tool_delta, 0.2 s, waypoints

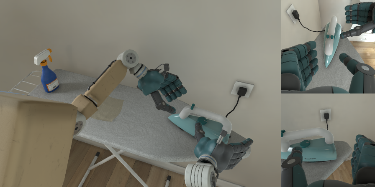R 328 721 501, 52 37 77, 81 5 -58, 156, tips 0 -97 180, 43 93 184, 14 93 184, -14 93 184, -43 93 184. L 155 683 667, 73 64 -23, -29 -1 -96, 69, tips 0 49 180, 43 -46 183, 14 -46 183, -14 -46 183, -43 -46 183. Camera 1702, 2 69 72, 100 -2 0

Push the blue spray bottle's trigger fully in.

R509499496t500500500i500500500m500500500r500500500l500500500 L508499493500500500501t500501500i500500500m500500500r500500500l500500500
